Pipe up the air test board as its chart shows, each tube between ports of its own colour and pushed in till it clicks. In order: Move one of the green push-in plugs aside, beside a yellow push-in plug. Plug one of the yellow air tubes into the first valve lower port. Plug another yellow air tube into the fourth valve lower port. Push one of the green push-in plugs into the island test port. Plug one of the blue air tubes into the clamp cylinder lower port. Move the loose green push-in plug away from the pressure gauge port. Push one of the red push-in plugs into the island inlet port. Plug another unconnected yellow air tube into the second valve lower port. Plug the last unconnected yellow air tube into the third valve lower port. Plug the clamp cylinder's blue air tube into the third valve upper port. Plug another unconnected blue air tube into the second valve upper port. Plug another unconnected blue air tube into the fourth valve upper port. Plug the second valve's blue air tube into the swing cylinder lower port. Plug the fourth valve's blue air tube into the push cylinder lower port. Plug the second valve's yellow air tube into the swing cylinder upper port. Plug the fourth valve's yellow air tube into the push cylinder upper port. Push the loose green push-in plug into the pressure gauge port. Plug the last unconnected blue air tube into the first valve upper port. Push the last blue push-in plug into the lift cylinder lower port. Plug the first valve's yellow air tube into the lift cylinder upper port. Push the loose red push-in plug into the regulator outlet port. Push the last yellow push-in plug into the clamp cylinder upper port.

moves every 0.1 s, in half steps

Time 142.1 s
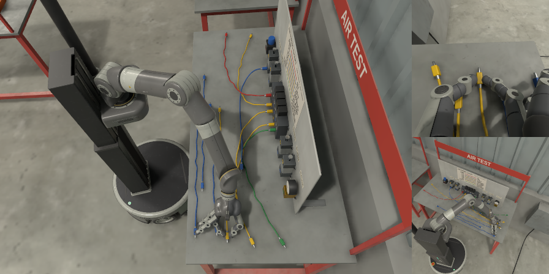C560 R491834329493575435401500510008t500482676i530623659m500513677r470622659e459705424

Ri500492506m500458473r500491508
Rt500530484i500492506m500457473r500490508
Ri500492506r500489508
Ri500492505r500490507
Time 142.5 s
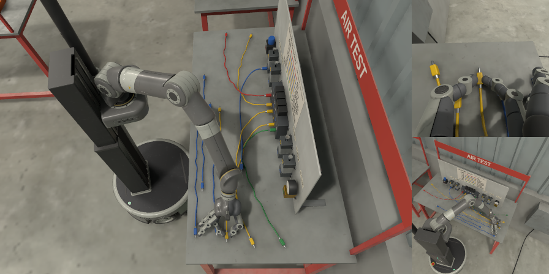C560 R490834329492576435401499510006t500483675i530613667m500513677r470620662e458705423

Ri500508493r500506494
Ri500513490r500507493
Ri500516487r500504497
Rr500494506
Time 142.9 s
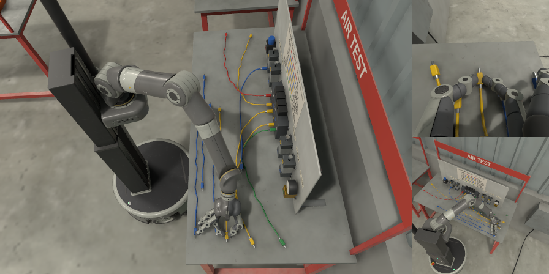C560 R490834329493575435401500511006t500483675i530622659m500513677r470625656e459705423

Rr500496504
Rr500498501
Rr500498501
hold
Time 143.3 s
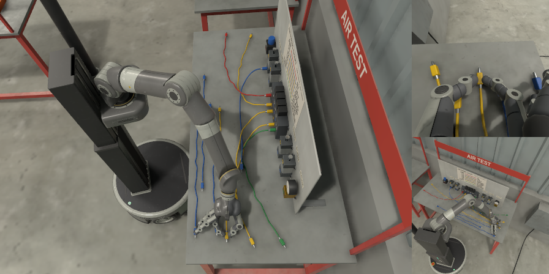C560 R490834329493575435401500511006t500483675i530626655m500513677r470623658e459705423

hold
hold
R502490506500498500500
R502472518500498502500
R499466542500496504500r500496504
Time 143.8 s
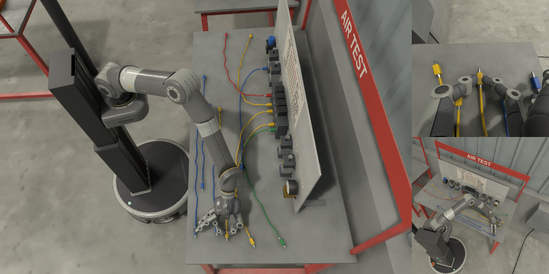C560 R491832330493575435400499510006t500483675i530626655m500513677r470622659e458702425

R499472568500494504500
R497484588500494506500r500499501
R499496600500494508500r500503498
R497500604500494506500
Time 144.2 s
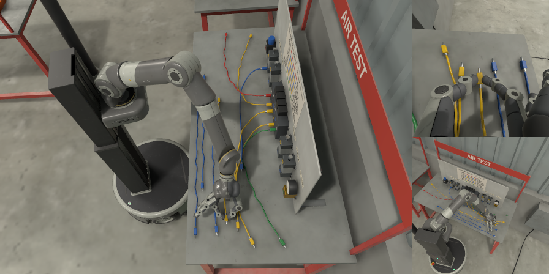C560 R491828349494575434400495504006t500483675i530626655m500513677r470620661e460694439

R497500606500496506500
R497500606500498504500
R497502604500498504500
R499500604
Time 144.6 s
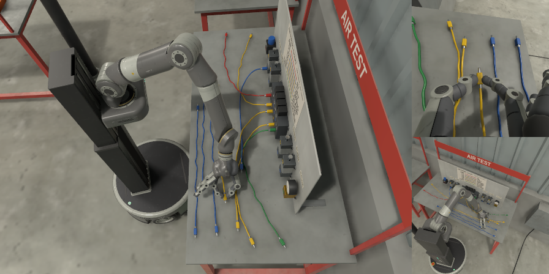C560 R490828373494575434400493501006t500483675i530626655m500513677r470623659e462690455

R497500604
R497502604
R499502604
R499502604
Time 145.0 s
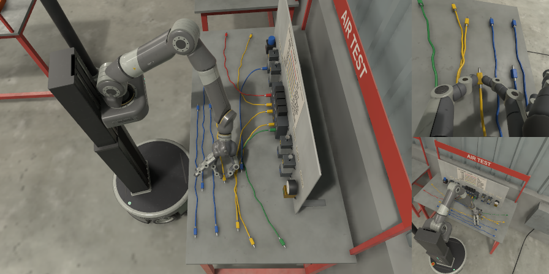C560 R490828396494575434400492501006t500483675i530626655m500513677r470623659e461687469

R497500604
R497500606502500502500
R499500604
R499500604
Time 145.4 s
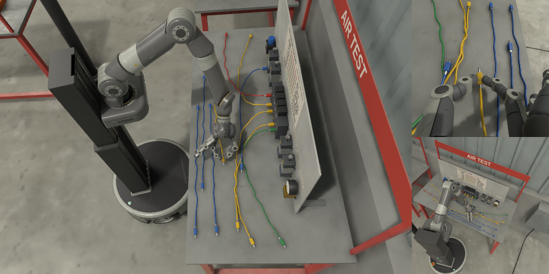C560 R489827420494575434400492500006t500483675i530626655m500513677r470623659e458685480

R499496604500498502500
R499484600500496502500
R503470594500490500500
R515458576500480500500
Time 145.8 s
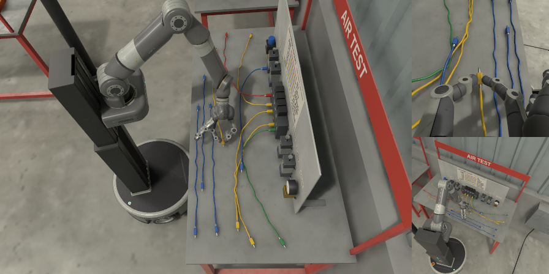C560 R490824442497575434400492496006t500483675i530626655m500513677r470623659e453681491

R529452556500470500500
R542456539500466502500
R546464527500464502500
R546472521500464500500
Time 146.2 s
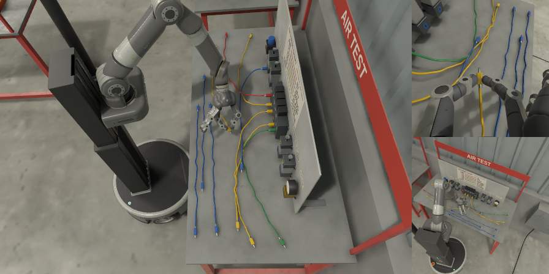C560 R498814452513575435405491471006t500483675i530626655m500513677r470623659e446674493

R544478519500464498500
R544484519500464498500
R544490519500464500500
R542496517500464500500
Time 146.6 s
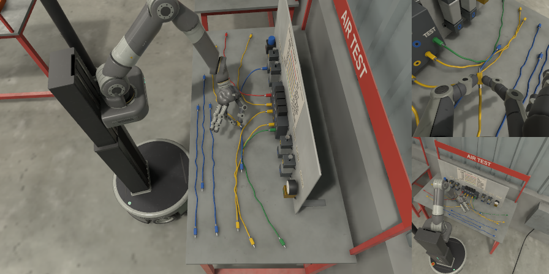C560 R509810457530575441417491446006t500483675i530626655m500513677r470623659e443671493

R540498516502464498500
R540500516502464498500
R540500516500464500500
R542500517500464500500
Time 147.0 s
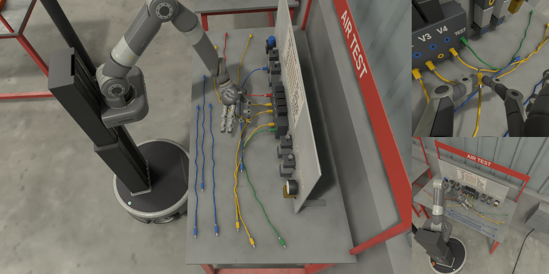C560 R518810461545575452435490425006t500483675i530626655m500513677r470623659e443670492

R544502517502462498500
R544506517502462498500
R544510517502464500500
R546516517502464500500
